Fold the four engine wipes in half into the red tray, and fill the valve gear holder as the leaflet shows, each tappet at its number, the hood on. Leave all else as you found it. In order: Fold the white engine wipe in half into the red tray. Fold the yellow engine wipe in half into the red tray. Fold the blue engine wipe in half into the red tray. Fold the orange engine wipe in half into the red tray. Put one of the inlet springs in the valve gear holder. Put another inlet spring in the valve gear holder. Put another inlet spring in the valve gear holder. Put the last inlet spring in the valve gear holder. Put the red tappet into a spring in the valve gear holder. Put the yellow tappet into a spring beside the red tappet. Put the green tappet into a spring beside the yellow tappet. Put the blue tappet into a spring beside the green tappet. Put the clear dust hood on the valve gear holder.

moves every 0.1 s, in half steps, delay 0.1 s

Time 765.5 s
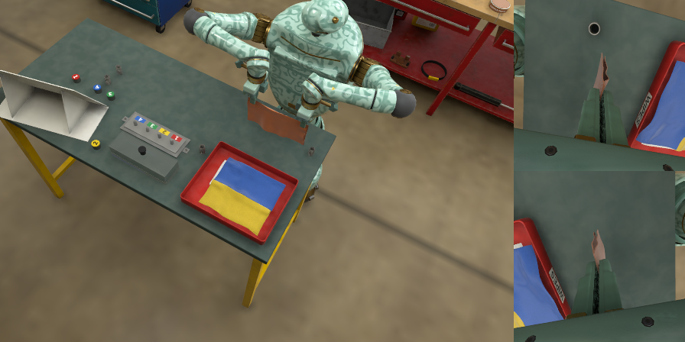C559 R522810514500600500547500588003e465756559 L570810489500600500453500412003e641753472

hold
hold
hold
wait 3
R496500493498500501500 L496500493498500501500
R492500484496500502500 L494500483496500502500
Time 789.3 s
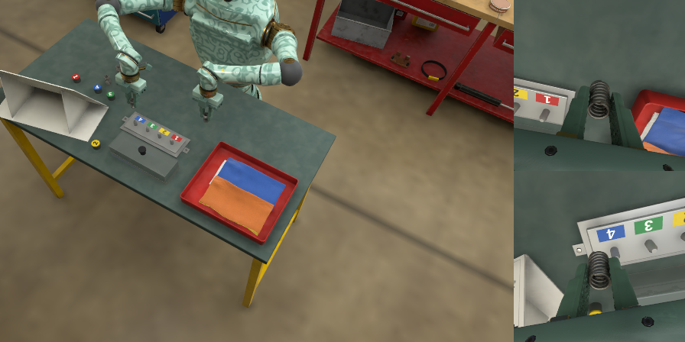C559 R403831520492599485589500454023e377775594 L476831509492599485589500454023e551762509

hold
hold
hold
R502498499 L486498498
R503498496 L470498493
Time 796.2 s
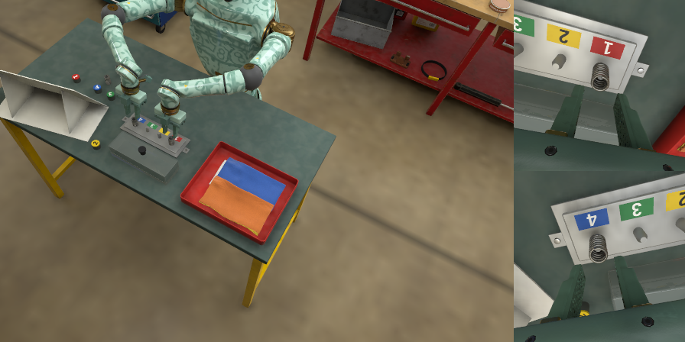C559 R403836510492598484589500454035e382780587 L441835490492598484589500454035e517774512

R476480554 L547476519e550466489
R467482574502500499500 L564478526
R461484584 L574482533
R460490582 L579488533
R459494579500500500503 L579492530502500499503
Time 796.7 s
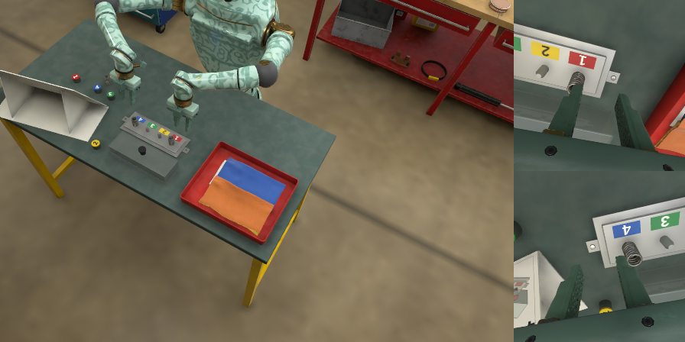C559 R396831526492598484589500454038e372777601 L455830496491598484589500454038e532766509

R462498568 L573494526
R464500558 L570496524
R464500554 L570498519
R466500553 L570498519
R466500553 L571496518
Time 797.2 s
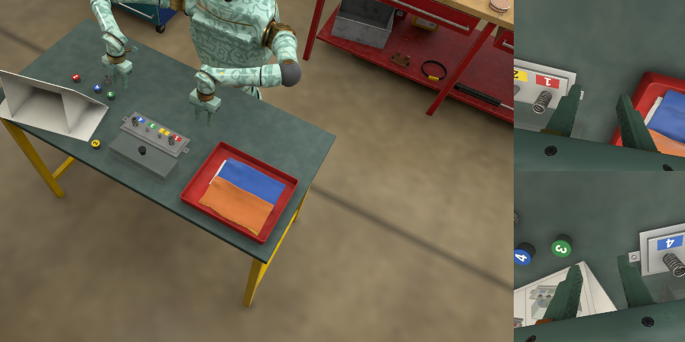C559 R385831543492598484589500454041e365778620 L475828502491598484589500454041e552763509

R467500550 L571498518
R469502546 L573498517
R469504546 L574498515
R469504546 L574498515
R469506546 L577498516502500499503
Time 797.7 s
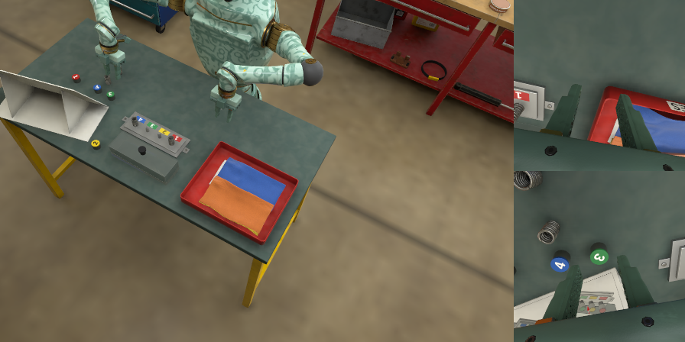C559 R376831557492598484589500454041e363781636 L494827506491598484589500454041e571764512

R470508544 L578498513
R471508541 L577500511
R475508535 L570500510
R478510529 L560500508
R484508521 L547500506
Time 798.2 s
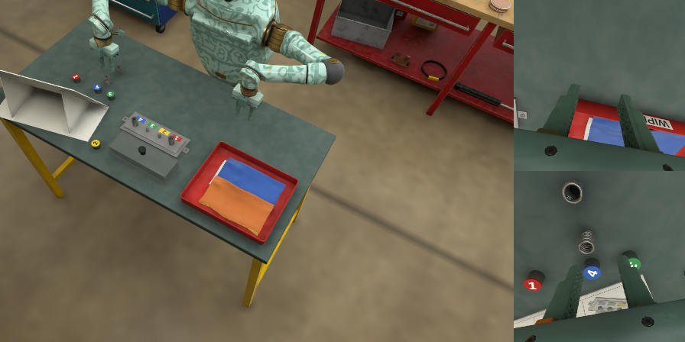C559 R368833568492598484589500454041e364784648 L515827509491598484589501454044e592770520

R490506516 L533500504
L516500501502500499500
hold
R500500500
hold
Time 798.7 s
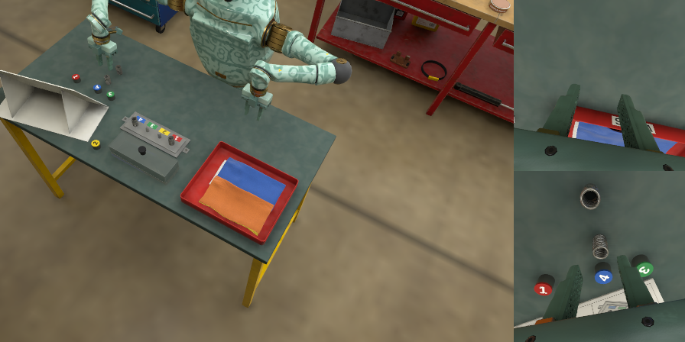C559 R365835571492598484589500454041e364786652 L522827510491598485589500454044e599773525

R500500500
R499508498
R500520496
R500528496
R499532494
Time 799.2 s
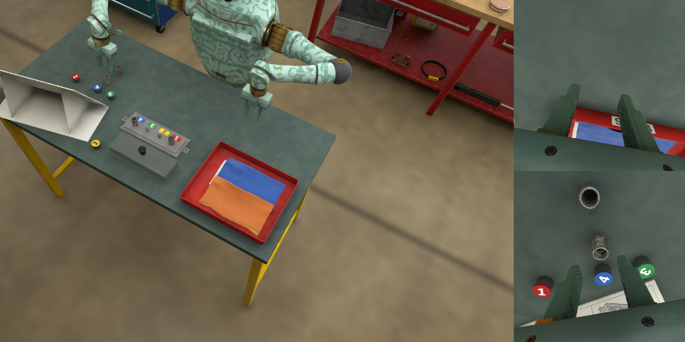C559 R365837571492598484589500454041e364786651 L522827510492598485589500454044e599773525

R499534494
R497536495
R498536496
R498534496
R498528496
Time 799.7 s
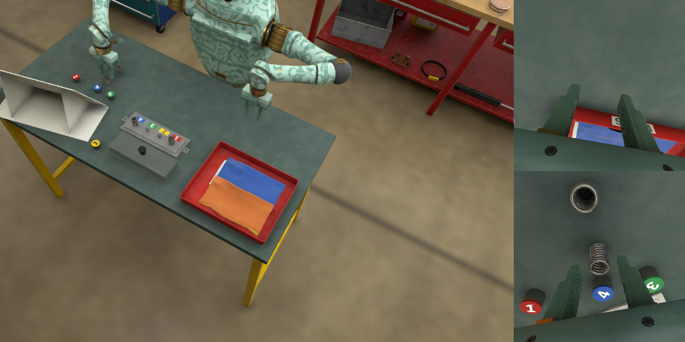C559 R364847569492598484589500454041e364788650 L522827510492598485589500454044e599773525

R498522496 L501500502
R499512498
hold
hold
hold
R501498502500500500496
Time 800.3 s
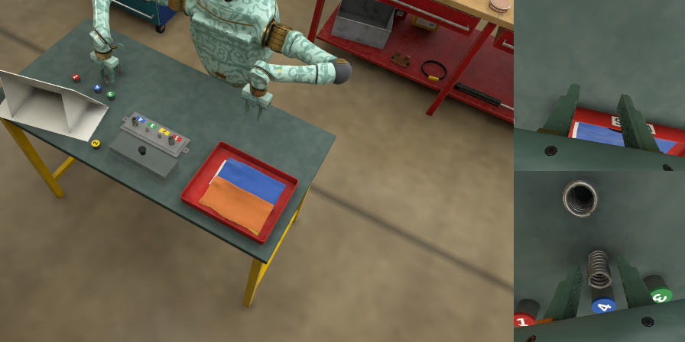C559 R364852568492598484589500454041e363789648 L522827510492598485589500454044e599773525

hold
R501500502500500500496
R500500500
R500500500500500500496
hold
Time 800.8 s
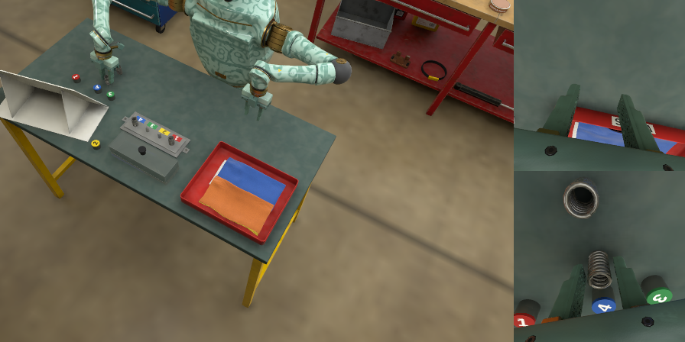C559 R364852568492598484589500454033e363789649 L522827510492598485589500454044e599773525

R501498502500500500496
hold
R500498500500500500496
hold
R500500500500500500496
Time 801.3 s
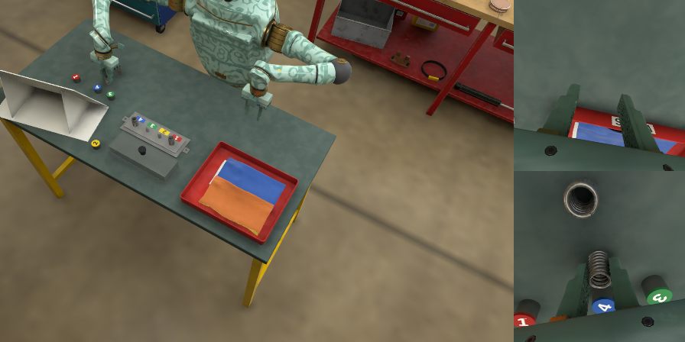C559 R364852568492598484589500454023e363789648 L522827510492598485589500454044e599773525

hold
R501500502500500500496
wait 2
R501488502
R500476500
R502464499
R502456499e500482500
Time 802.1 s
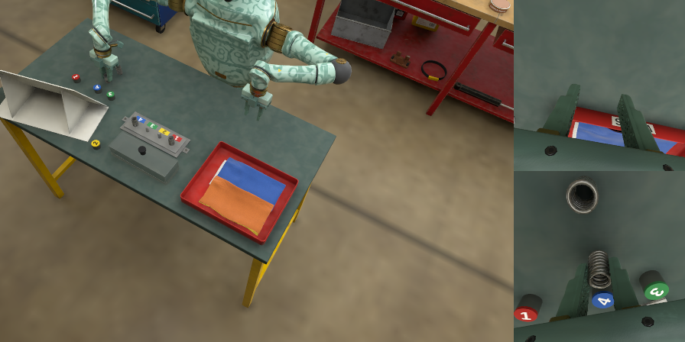C559 R364849568492598484589500454023e363789649 L522827510492598485589500454044e599773525

R504454498
R508454494
R521458483
R536462469
R549466454
